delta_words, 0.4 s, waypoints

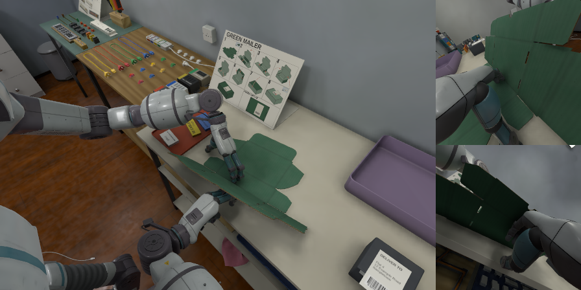R -42 727 364, 47 78 41, 60 -62 51, 43, tips 21 26 153, 30 90 155, 6 90 154. L -46 768 563, -15 98 -13, -59 2 81, 119, tips 20 33 141, 30 -150 141, 8 -150 140. Base. Camera 778, -6 75 65, 100 7 0

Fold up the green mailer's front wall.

R right 1 down 1 tipaway 0 close 1t500500500i500501499m500500500 L left 2 down 18 near 2 tipaway 1 tipleft 2t502501500i501501501m496502504 B500500500
